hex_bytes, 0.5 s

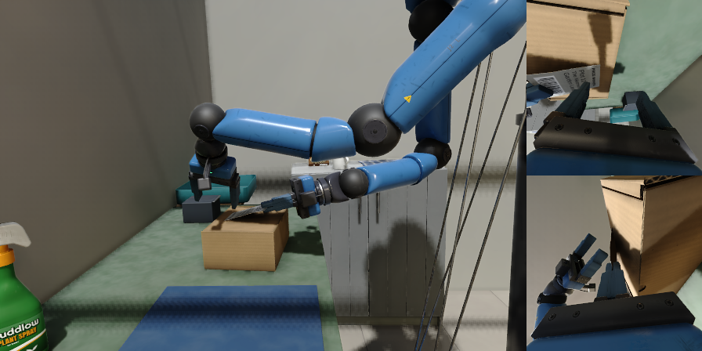R -3 216 853, -97 18 -14, 18 98 -4, 0. L -124 189 861, -6 83 56, -96 -21 20, 84. Base. Camera 329, -1 16 99, 100 6 0

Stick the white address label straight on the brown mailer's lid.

7F88347F67CE7FF80FD928057F998A8008008001BB800800800
